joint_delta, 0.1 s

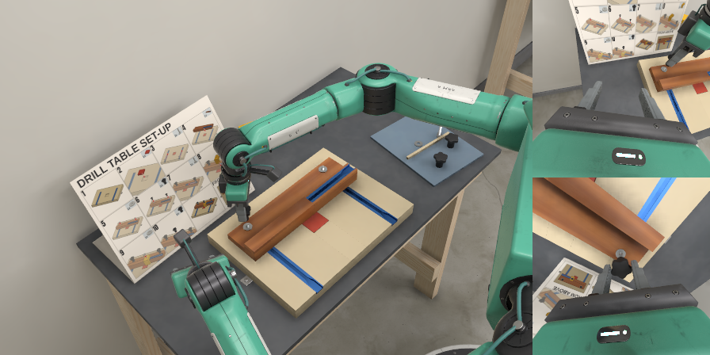R joints 87 13 -90 63 -92 88 -148, 719 -50 943, -1 0 -100, -31 95 0, 37. L joints 49 36 -34 98 -116 71 -9, 719 186 1019, 53 -52 -67, -71 -70 -2, 70. Torso joints 632. Base. Camera 251 758 2013, 31 -62 -72, -93 -37 -7

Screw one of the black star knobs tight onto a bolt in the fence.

R496502498503497496501490 B500500500
